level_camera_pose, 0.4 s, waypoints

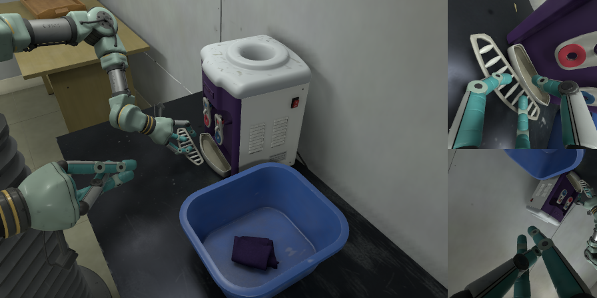R -155 391 388, 71 25 66, -68 0 73, 26, tips 0 34 130, 13 12 155, -10 5 154. L -121 753 913, 71 63 31, 58 -77 25, 41, tips 0 27 147, 26 -14 147, -26 -14 147. Camera 833, 0 66 76, 100 0 0
R461598347571525566432500573026t500500500i500500500m500500500 L470688478571563531558423525041t500500500i500500500m500500500

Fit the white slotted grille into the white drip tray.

R461598347571524567432500573026m495503501 L479688475571563531558423525027i463506480m539506479
